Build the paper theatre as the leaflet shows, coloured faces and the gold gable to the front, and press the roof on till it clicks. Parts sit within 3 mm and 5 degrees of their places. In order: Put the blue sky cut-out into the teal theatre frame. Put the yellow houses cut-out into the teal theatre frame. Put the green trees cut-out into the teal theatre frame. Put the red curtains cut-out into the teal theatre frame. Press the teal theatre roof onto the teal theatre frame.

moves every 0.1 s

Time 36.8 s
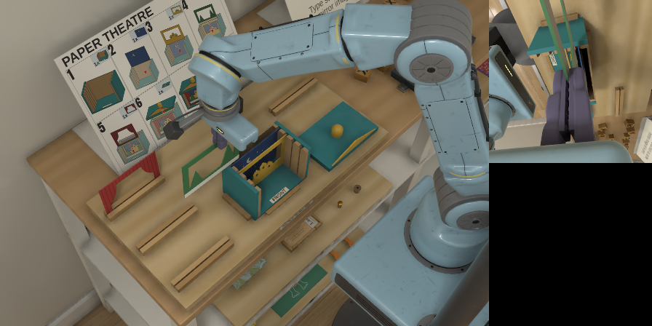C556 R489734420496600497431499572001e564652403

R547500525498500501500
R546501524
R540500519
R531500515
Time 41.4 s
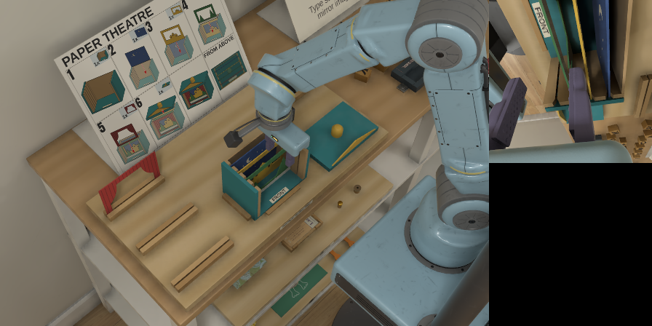C556 R510756432500600500431500573044e567652407

R452495498
R446499498
R445500497
R447501498
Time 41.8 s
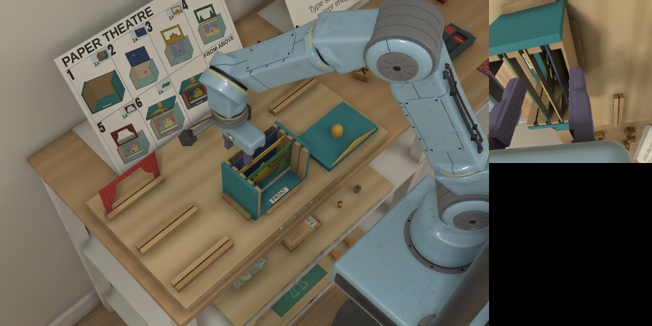C556 R488754431500600500431500573044e551659408

R445501498
R445501498
R446500498
R447500498
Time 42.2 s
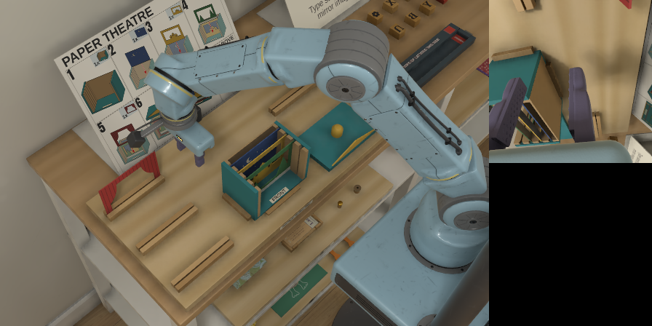C556 R467755431500600500431501573044e535671409

R446501498
R452501498
R460501499
R472500500
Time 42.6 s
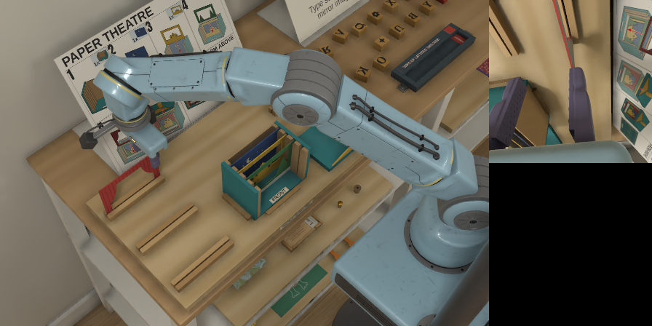C556 R443755430500600500431501573044e520687410

R482500500
R492500500
hold
hold
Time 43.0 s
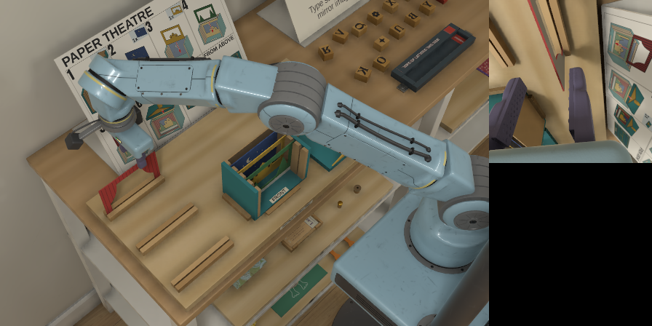C556 R438755430500600500431500572044e516692411

hold
R503507497500501500493
R506515494500501500483
R508519492
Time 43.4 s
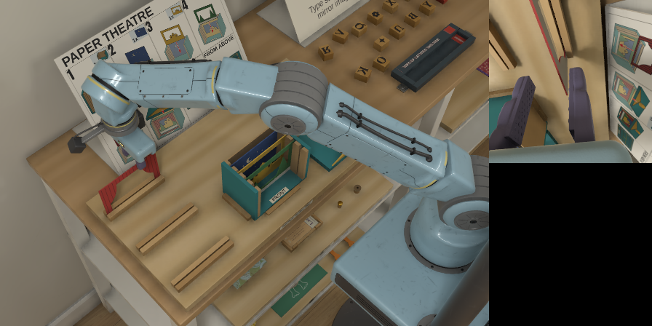C556 R440758429500600500432500573029e517691410

R508520492500500500497
R506517495
R503510497500500500474
R501504499
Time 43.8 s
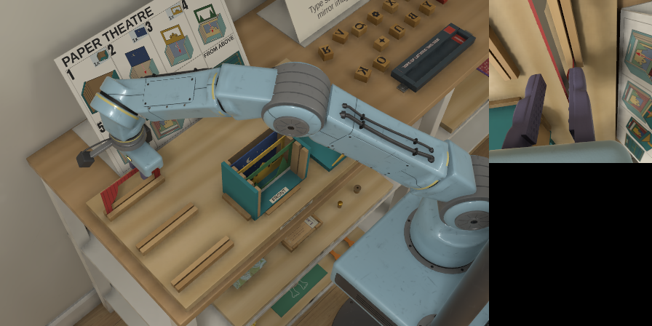C556 R442765427500600500432500573020e518690408

R501501499
hold
hold
hold
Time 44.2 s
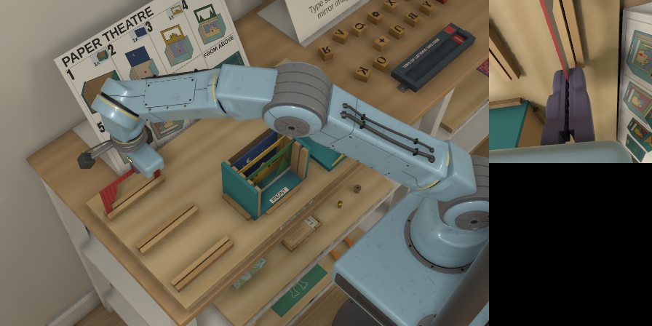C556 R443765426500600500432500573001e518690408

R500495500
R500488500
R500478500
R502469500
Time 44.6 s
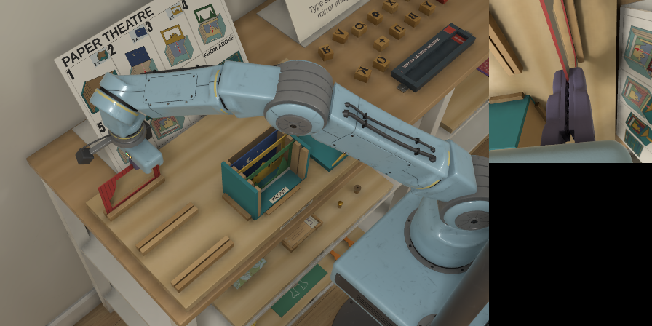C556 R443760427500600500432500573001e519688408

R509461500
R517456500
R528459501500500501500
R536467502499500501500
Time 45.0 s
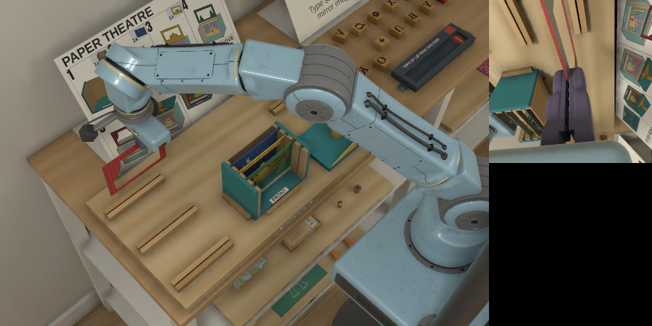C556 R448744427499600500432500573001e528677407

R544475502
R548483502499500500500
R550490502499500501500
R550494503499500501500
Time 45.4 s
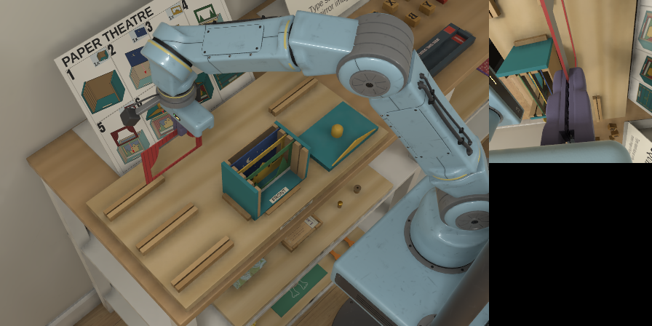C556 R470734427497600498431499573001e546662406

R551497503498500501500
R552499502
R552500502499500500500
R551500502499500500500
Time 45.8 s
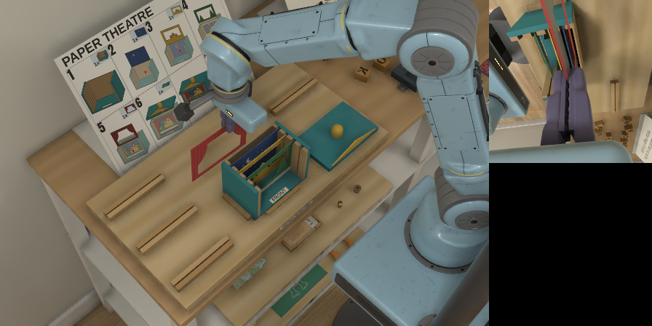C556 R493734428495600496431499573001e566652405

R549500502499500500500
R545500503499500500500
R539500502
R531500502
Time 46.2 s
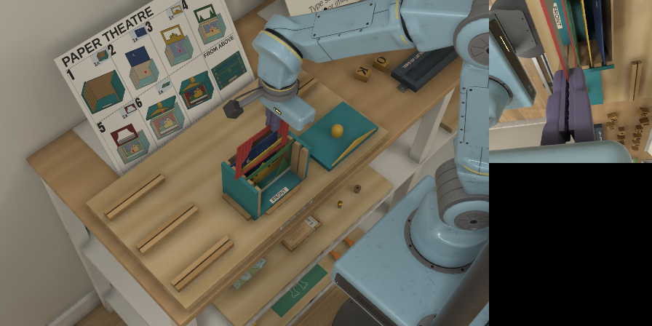C556 R513734428494600495431500573001e583647405

R521500501500500500500
R512500501
R505500500
hold
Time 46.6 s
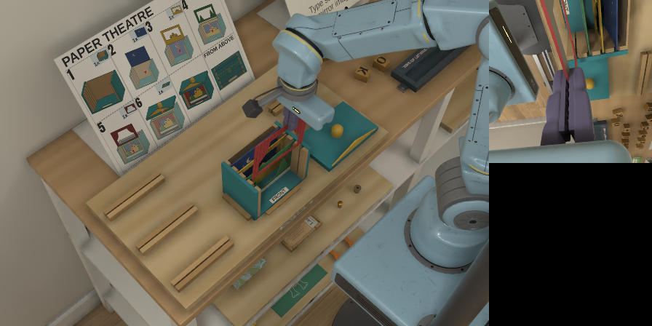C556 R519734429494600495431500573001e589646404

hold
hold
R499504500
R499508500
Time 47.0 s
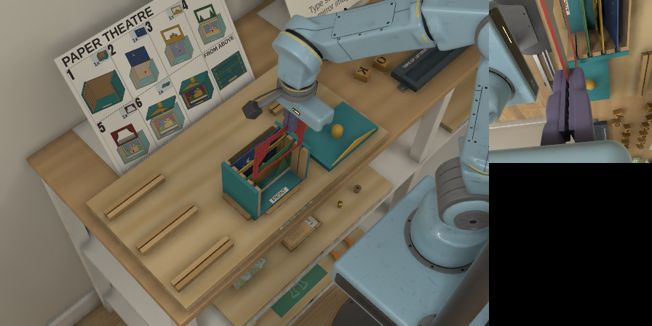C556 R519735429495600495431500573001e589646404

R500510500
R501509500
R501506501
R502503502
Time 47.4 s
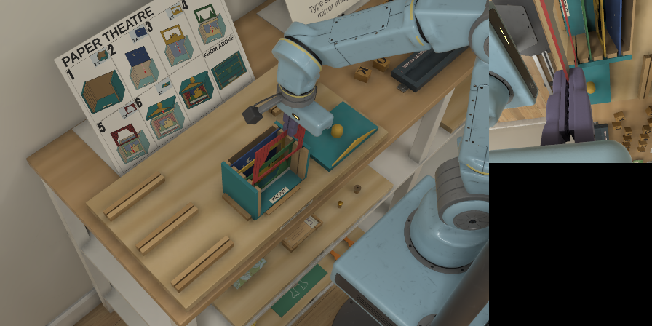C556 R519738429495600495431500573001e587646404

R502502502
R500502500501500499500
R498504499502500498500
R498507498503500498500
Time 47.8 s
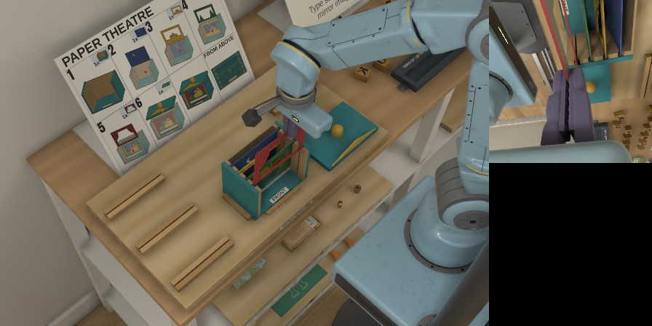C556 R519739429496600496432500573001e586647404

R498512498502500498500
R497518498502500498500
R497526499502500498500
R499532499
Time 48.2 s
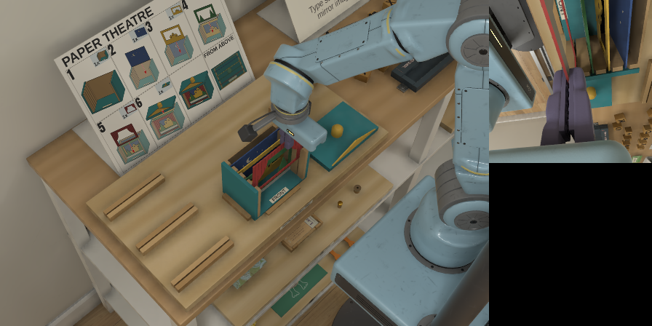C556 R519747428499600500431500573001e579648405

R500533499
R500531500
R500525500
R500518500
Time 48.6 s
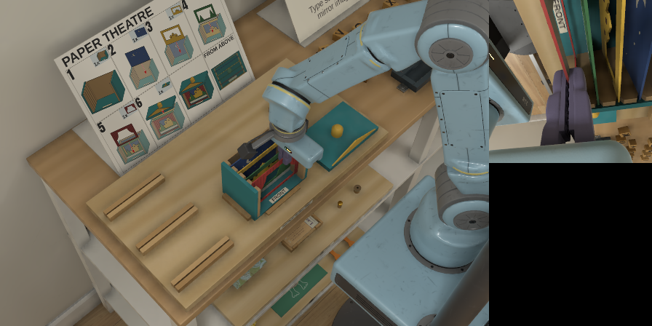C556 R518761428499600500432500573001e570650406

R500511500
R500506500
R500502500
hold
hold
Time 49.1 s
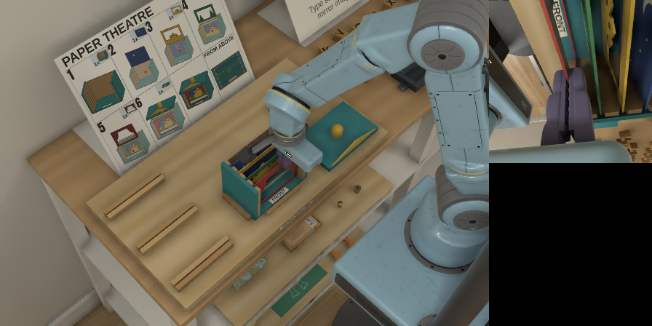C556 R518764428499600500432500573001e567651406

R500500500500500500510
hold
hold
hold
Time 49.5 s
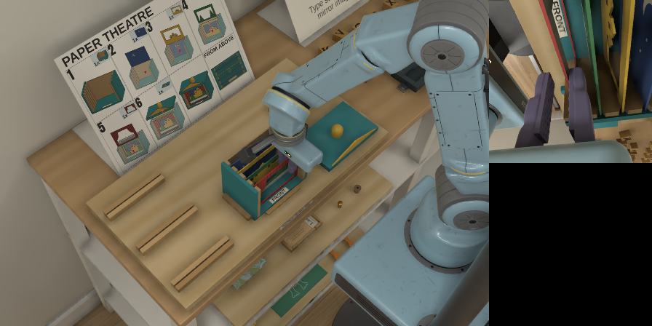C556 R518764428499600500432500573016e567651406

hold
hold
R500492500500500500518
R501484501500500500540
R505481507500500500540
